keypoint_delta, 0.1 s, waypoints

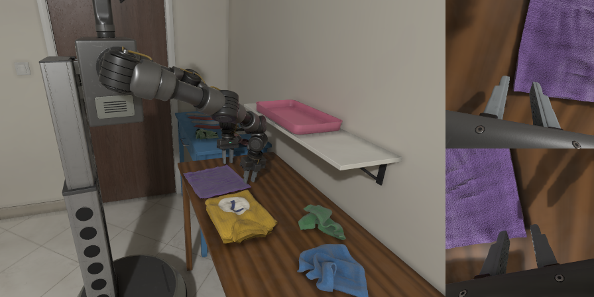R 131 656 1211, -14 98 13, 90 7 42, 31. L 33 656 1421, 1 98 -19, -90 -7 -42, 30. Base. Camera 699, 0 38 93, 100 -1 0

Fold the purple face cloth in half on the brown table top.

R498517502501499500502499499 L498516497500501500500500499 B500500500
